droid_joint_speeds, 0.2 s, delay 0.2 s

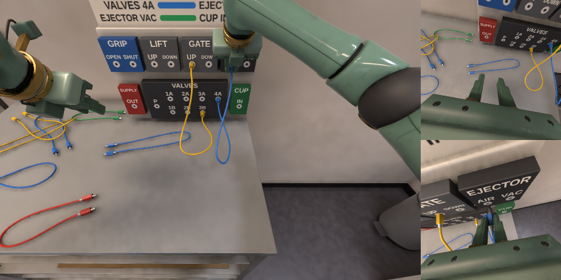R joints 102 11 -69 71 89 -110 89, 689 -62 1068, 57 0 -82, 0 -100 0, 13. L joints 137 66 -110 129 103 -85 85, 506 266 1055, 58 -6 -81, -10 -100 0, 28. Torso joints 252. Base. Head 0 46. Camera 184 0 1287, 69 0 -72, 0 -100 0

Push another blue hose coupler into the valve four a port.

[0.00, -0.01, 0.00, 0.00, 0.00, 0.00, 0.01, 1.00, 0.00, 0.01, 0.00, 0.00, 0.00, 0.00, -0.01, 0.74, 0.000, 0.000, 0.000, 0.00, 0.00, 0.00]
